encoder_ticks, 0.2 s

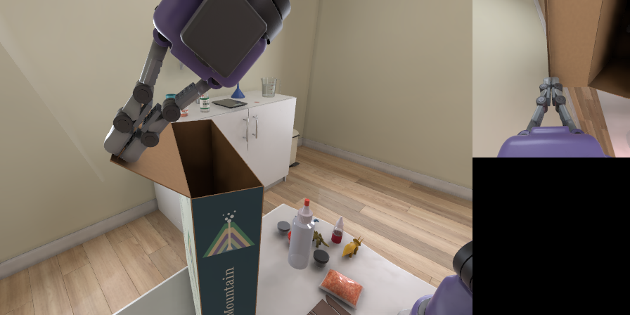R joints -41 -4 79 -19 63 -93, 250 283 372, 39 54 -75, -29 -70 -65, 0. Camera 68 338 439, 67 -61 -43, -67 -74 0
1577,2002,2945,1836,2766,992,0

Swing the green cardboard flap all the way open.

1630,1902,3090,1790,2620,996,0
